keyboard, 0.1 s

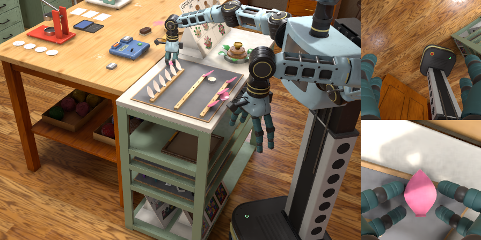R -13 1050 1925, 0 100 0, 12 0 99, 37, tips 19 -26 111, 19 27 111, -19 26 111, -19 -27 111. L 218 729 947, 0 100 0, -48 0 88, 112, tips 19 66 131, 19 -66 131, -19 -66 131, -19 66 131. Base. Camera 1918, 2 59 81, 100 -3 0

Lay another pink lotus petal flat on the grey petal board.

R> f1 x4
